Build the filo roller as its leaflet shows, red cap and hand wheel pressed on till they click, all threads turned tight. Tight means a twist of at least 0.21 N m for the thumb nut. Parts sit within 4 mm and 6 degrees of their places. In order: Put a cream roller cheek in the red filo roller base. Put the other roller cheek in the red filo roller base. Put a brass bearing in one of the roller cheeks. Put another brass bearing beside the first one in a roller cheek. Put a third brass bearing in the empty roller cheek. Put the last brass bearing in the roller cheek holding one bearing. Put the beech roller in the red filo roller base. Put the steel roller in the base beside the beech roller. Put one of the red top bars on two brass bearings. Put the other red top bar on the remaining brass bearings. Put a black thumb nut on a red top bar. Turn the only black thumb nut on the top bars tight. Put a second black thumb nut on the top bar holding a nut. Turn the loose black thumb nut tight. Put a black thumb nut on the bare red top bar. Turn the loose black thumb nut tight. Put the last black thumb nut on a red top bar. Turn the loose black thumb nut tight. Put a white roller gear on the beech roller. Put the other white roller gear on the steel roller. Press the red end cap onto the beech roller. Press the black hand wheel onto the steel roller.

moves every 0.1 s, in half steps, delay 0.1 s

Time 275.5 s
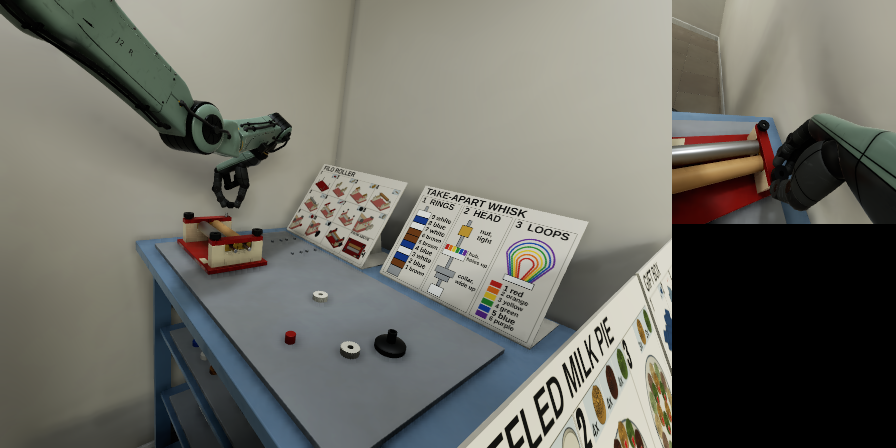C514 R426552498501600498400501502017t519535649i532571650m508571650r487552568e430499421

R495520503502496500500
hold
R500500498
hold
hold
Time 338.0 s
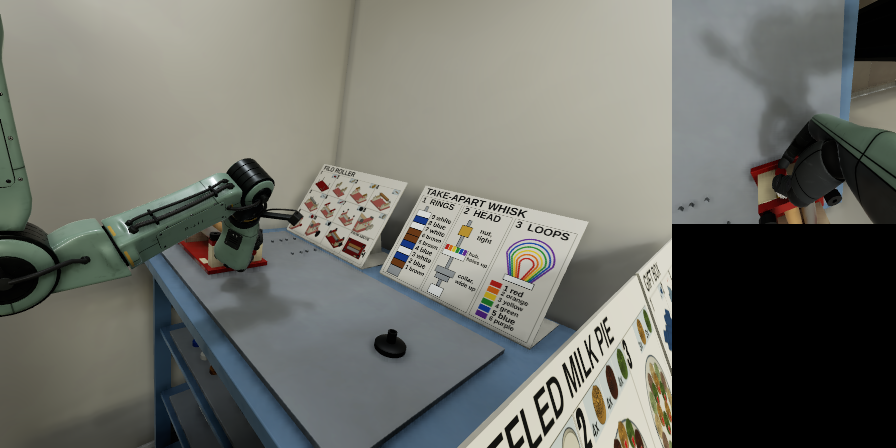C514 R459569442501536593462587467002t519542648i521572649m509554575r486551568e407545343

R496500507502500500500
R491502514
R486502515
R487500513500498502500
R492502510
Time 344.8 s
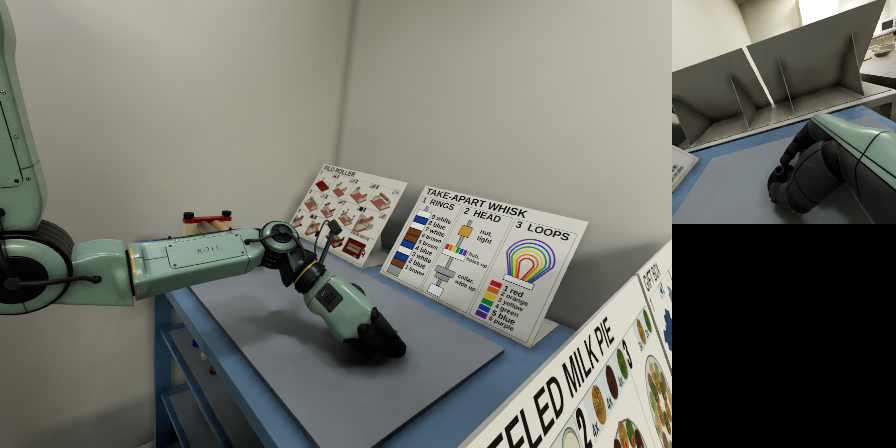C514 R537577382574562528535500406017t519531648i520581650m508553589r486548579e411545345

hold
Rt500503500i500498500
Rt500505500i500496500
hold
Rt500498500i500496500
Rt500497500i500496500
Ri500496500
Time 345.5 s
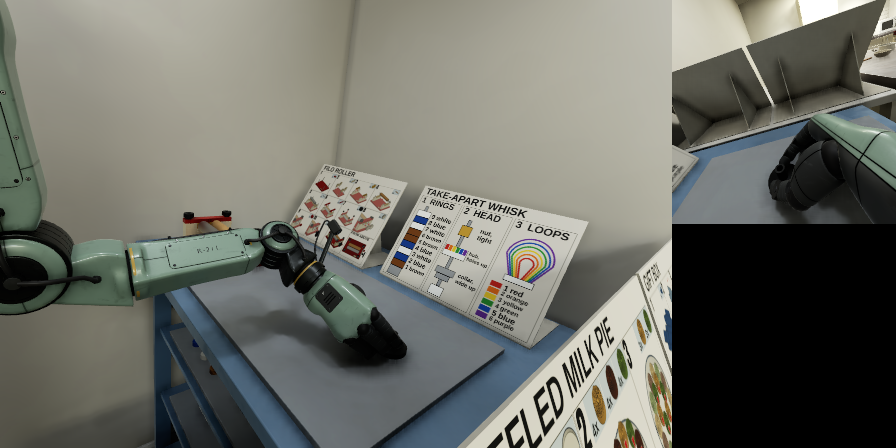C514 R537577382574562528535500406012t519533648i521577650m508553589r486548579e411545345

Ri500496500
Ri500496500
Ri500496500
Ri500496500
Rt500501500i500499500
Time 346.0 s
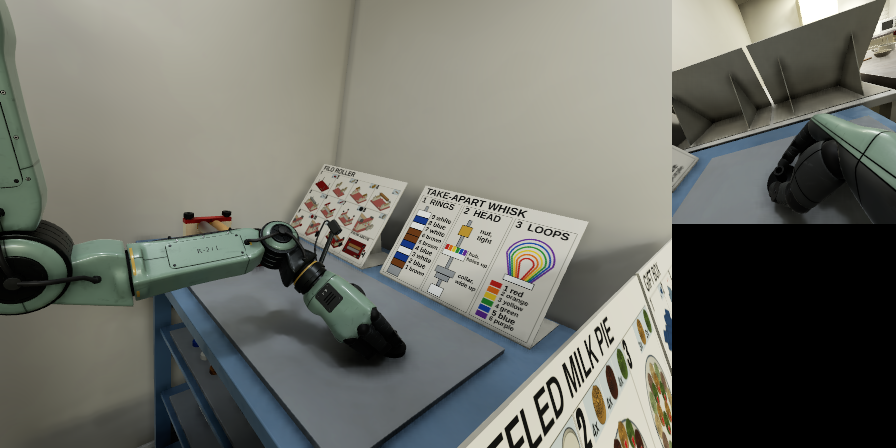C514 R537577382574562528535500406012t519531649i521571650m508553589r486548579e411545345

Rt501509498i501493497m500500498r500500499
Rt501513497i502490496m500499496r500500496
hold
Ri501493498m500500496r500500496
Rm500500496r500500497
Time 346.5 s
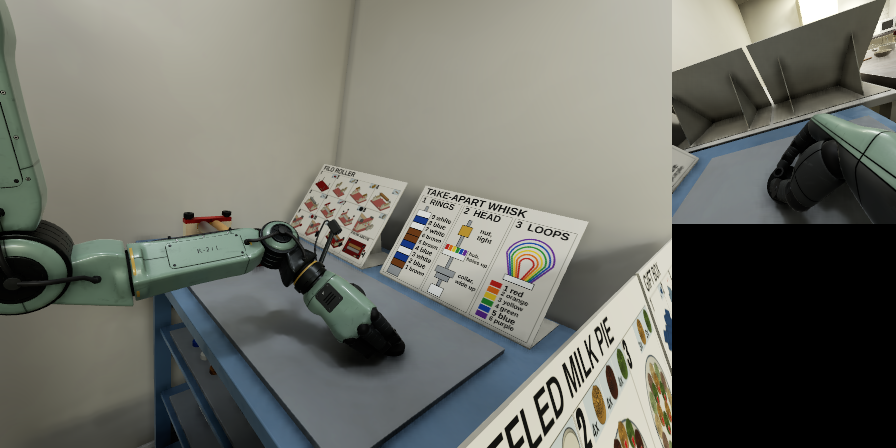C514 R537577382574562528535500406004t520536648i522567649m508552586r486548576e411545345

Ri501492498m500500496r500500497
Rt500508498m500500496r500501497
Rt500509498i501491497m500500496r500501497
R500490500
R500472500m500500497r500501497
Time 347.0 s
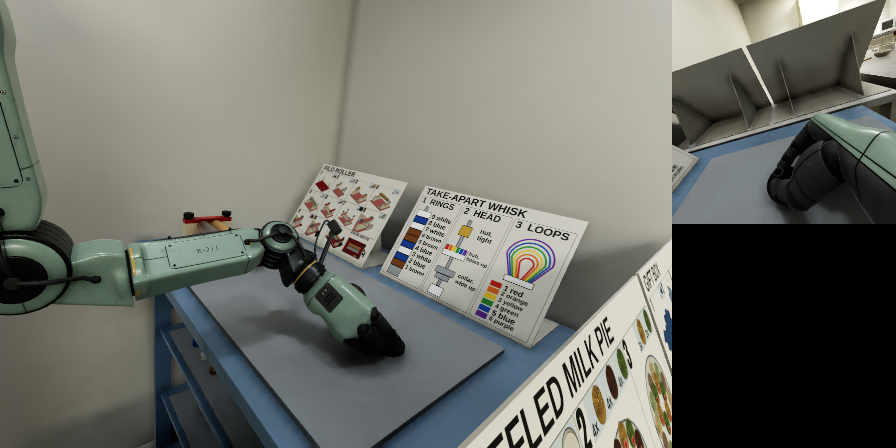C514 R537577382574562528535500406004t520537648i522567649m508553579r486549571e411545345

R500458502496498501500
R497450505487494503500m500501498r500501498
R494458511476490507500
R491476514467484511500t502511498i502490497m500501499r500502499
R488490518458478515500t501509498i501491497m500501499
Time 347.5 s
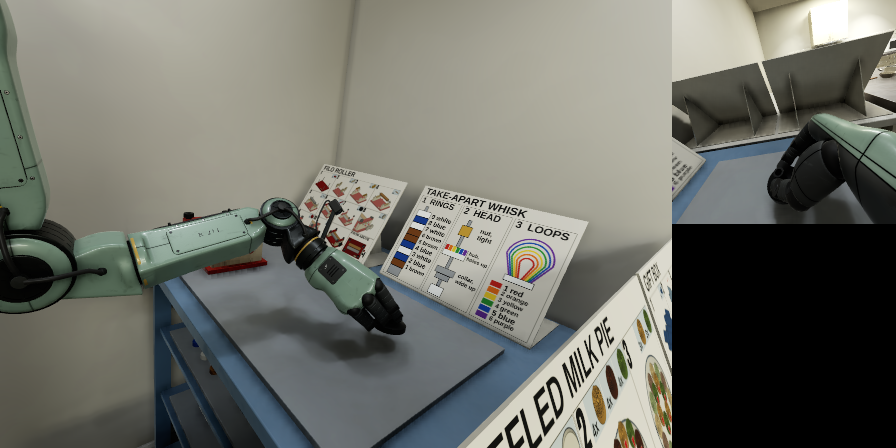C514 R535567383568570522543487411005t520537648i522567649m508554577r486551568e412545346

R485494521449474519500
R483494523444474521500t501512497i502488496
R482496525442472520500t501509498i502491497
R482498525442472520500
R482498525444472521500i501491497
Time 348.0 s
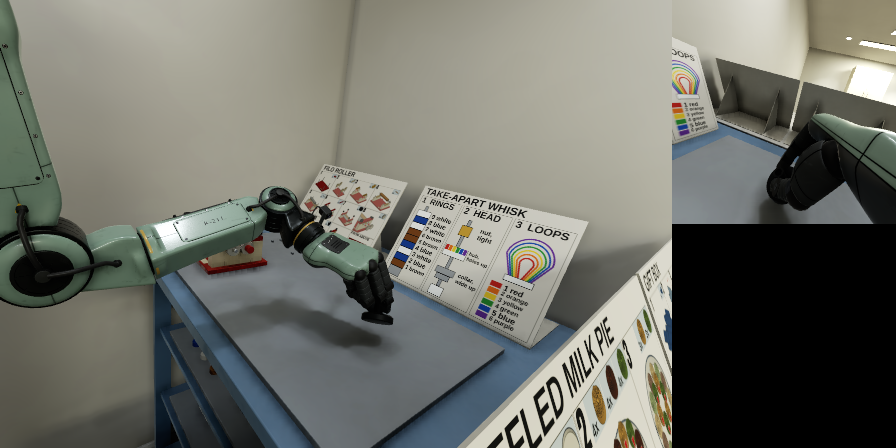C514 R531566388552586498566459437005t520537648i522567649m508554576r486552567e414545349

R482498527444472521500
R482500525444472521500
R482504525444472521500
R480508526444470521500
R480510526444470521500
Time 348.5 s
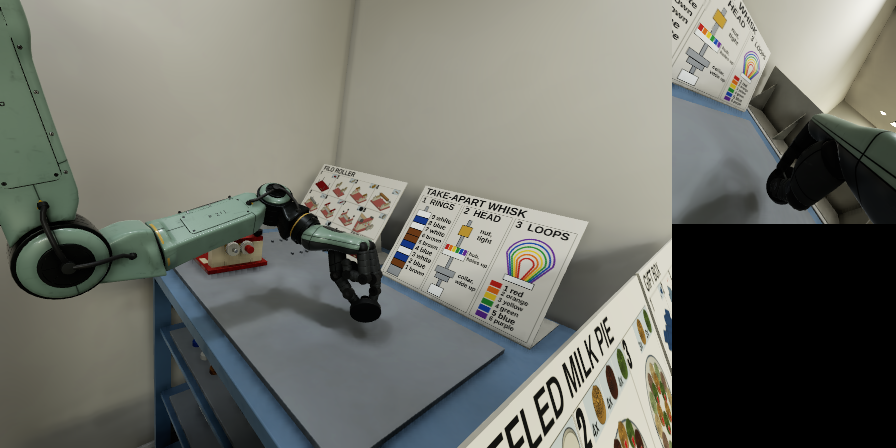C514 R525566393540584463586452483005t520537648i522567650m508554576r486552567e416544353

R480512524444472521500
R478514524444472521500
R478518524444472521500
R478526524444472521500
R479532522444472521500
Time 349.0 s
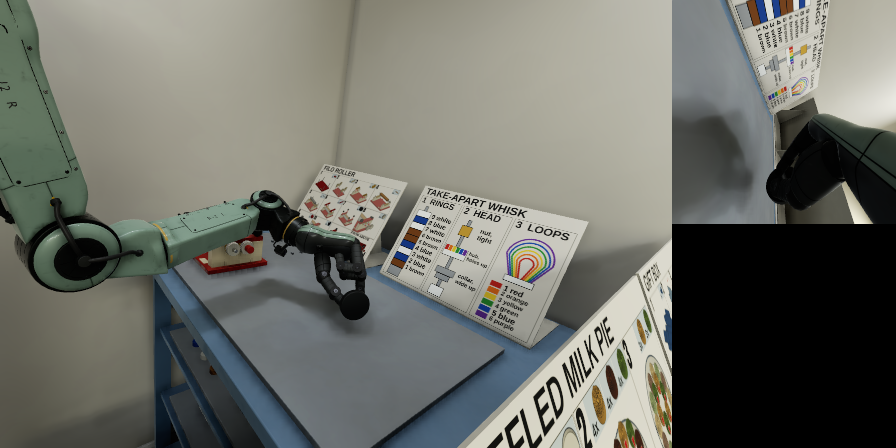C514 R519570399540563433592473529005t520537648i522567650m508554576r486552567e416543357

R480534518451476518500
R482534515462480514500t501512497i502489496
R490530510476488509500t502515496i503486495
R495528503489494504500t502512497i502489496
R500520500t501510497i501490496
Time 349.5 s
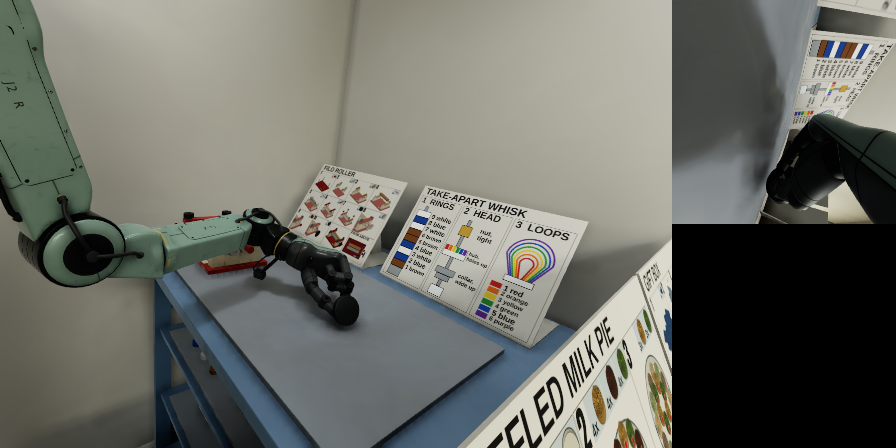C514 R515578403547540421586500551004t520537648i523567650m508554576r486552567e416543359

R500510500t501509498i501491497
R500502500i501491497
hold
hold
R500500500500500502500t501505499i501495499
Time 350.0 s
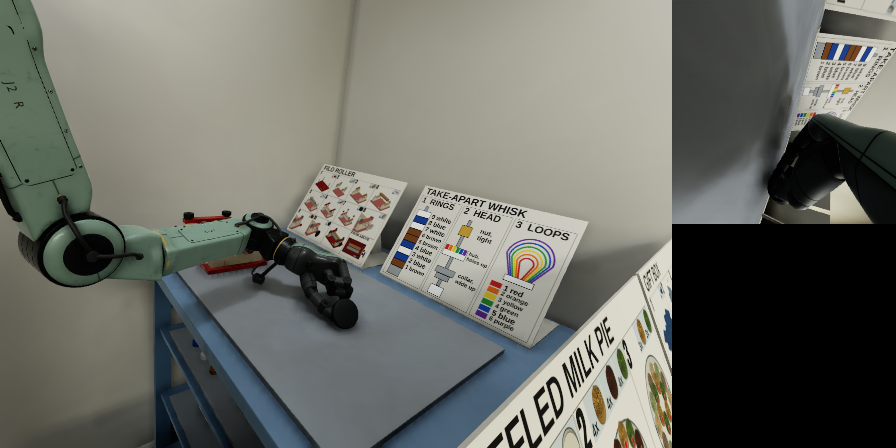C514 R515580403547541421586499551005t520537648i522567650m508554576r486552567e416543359

Rt500500499i501500500
Rt500499500i500501500
hold
Rt500499500i500501499
Rt500499500i500501500
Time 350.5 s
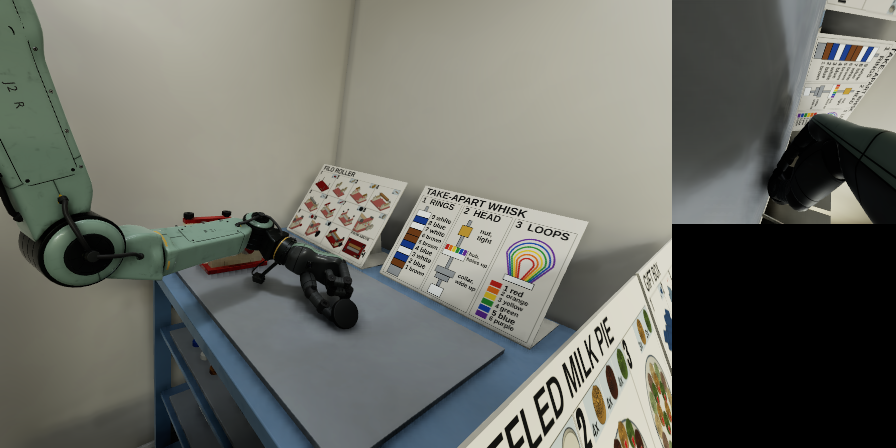C514 R515580403546541421586500551008t520535648i522569650m508554576r486552567e416543359

Rt500495500i499506500m500500501r500500501
Rt500492500i498512500m500501504r500498505
Rt500490500i498515500m500498508r500499506
Rt499489500i498515500m500498509r500499506
Rt499492500i499511500m499499507r500499506
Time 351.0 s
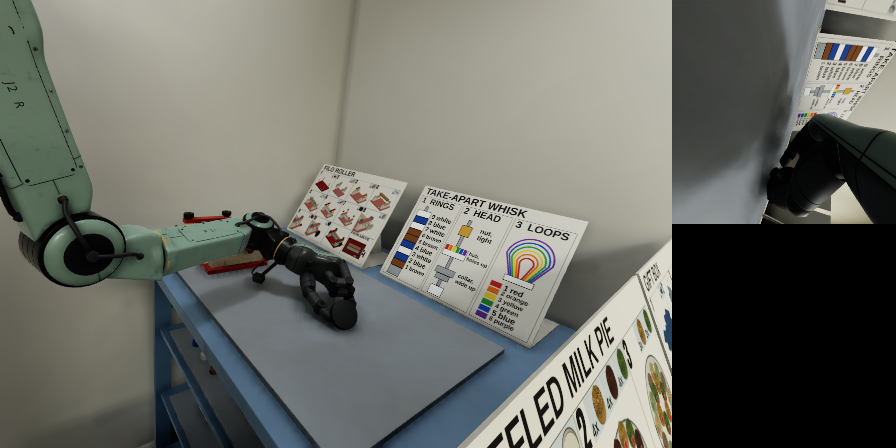C514 R515580403546541421586500551023t520526648i520582650m508553582r486551573e416543359

Rm499501504r500498505
Rt500499500m500500503r500498504
Rt500501500m500500502
Rt500502500
Rm500500501r500500501
R497490503
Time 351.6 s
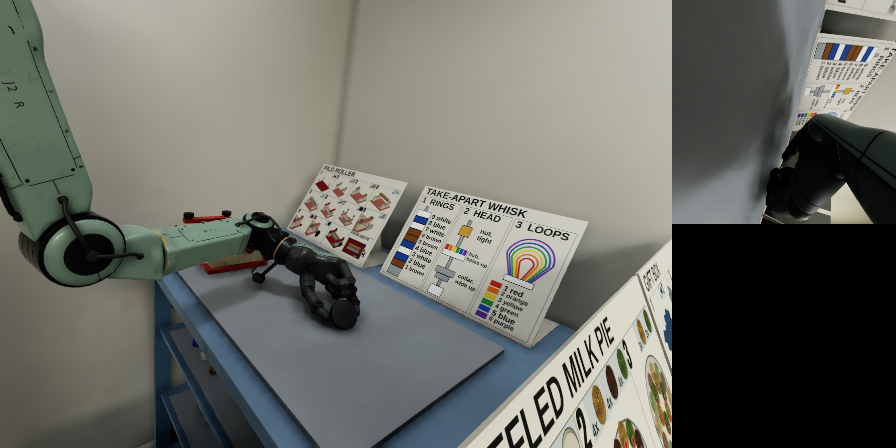C514 R515580403546541421586500551032t519521648i520591650m508553588r487548579e416543359

R494474511
R490464516m500500501
R490462518
R493472515
R497488505
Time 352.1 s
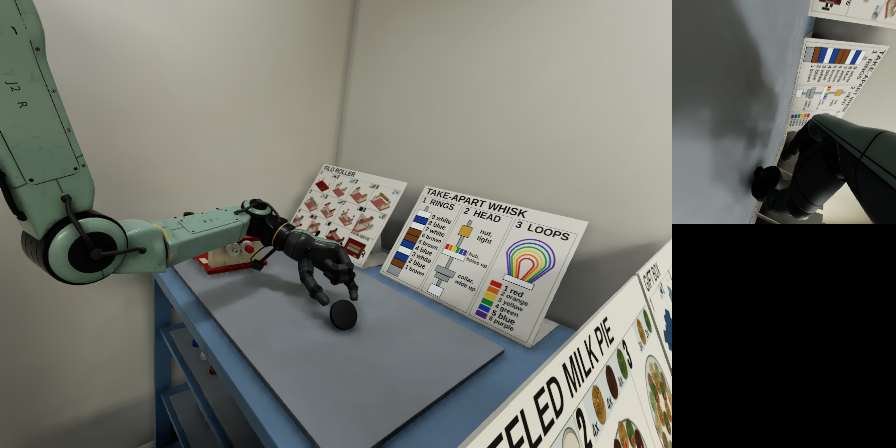C514 R513572406546541422586500551031t519522648i520591650m508553590r486548580e416542361

hold
hold
R500500500
R500498500502500500500t500497500i500502500
R503492497509500504500t500494500i500506500
R506486491518500510500t500491500i500509500
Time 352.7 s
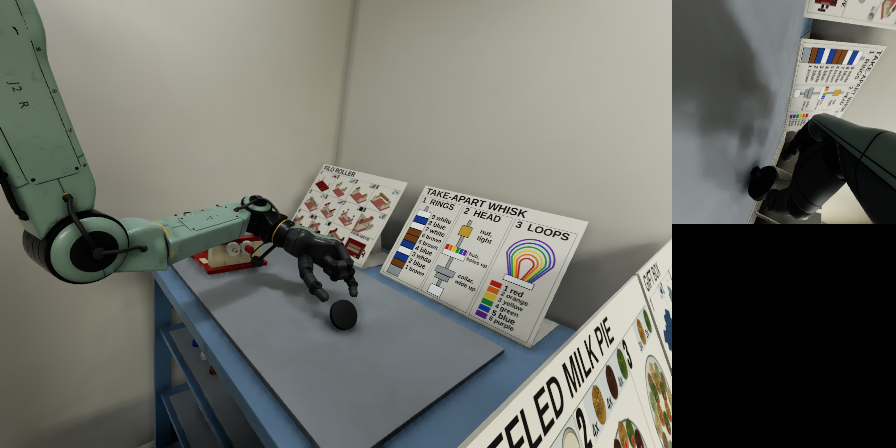C514 R513571406546542422586500551033t519520648i520592650m508553590r486548580e416542361

R508478483531500519500t500491500i500509500
R511472480542500525500
R513474476547500529500
R516480475549502529500
R515488477549502527500
